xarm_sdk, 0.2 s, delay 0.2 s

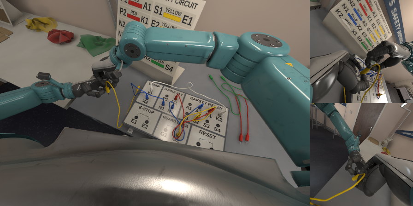R 338 231 1015, -25 17 -95, 30 95 9, 0, tips 17 36 106, 19 53 109, 7 44 63. L 327 230 996, -26 -97 1, -89 24 38, 10, tips 18 -29 106, 18 -64 107, 7 -44 70. Base. Camera 125 9 1354, 44 6 -90, 14 -99 0
right.set_servo_cartesian([337.8, 231.3, 1015.1, 174.7, -16.9, 164.3])
right.set_gripper_position(0)
right.move_thumb(17.0, 36.1, 106.3)
right.move_index(18.8, 53.2, 108.5)
right.move_middle(6.5, 44.2, 62.7)
left.set_servo_cartesian([326.7, 229.8, 995.7, 89.2, -67.9, -14.0])
left.set_gripper_position(84)
left.move_thumb(17.6, -29.4, 106.4)
left.move_index(17.7, -63.7, 107.2)
left.move_middle(6.5, -44.1, 70.3)
base.move(0.0, 0.0, 0.0)

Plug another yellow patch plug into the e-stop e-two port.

right.set_servo_cartesian([332.9, 222.3, 1012.4, 174.8, -15.8, 166.7])
right.set_gripper_position(3)
right.move_thumb(18.7, 45.9, 101.3)
right.move_index(21.1, 43.7, 102.2)
right.move_middle(6.6, 44.3, 62.6)
left.set_servo_cartesian([345.0, 267.8, 996.3, 107.7, -68.7, -34.9])
left.move_thumb(17.7, -29.4, 106.7)
left.move_index(17.6, -63.8, 107.2)
left.move_middle(6.5, -43.6, 74.2)
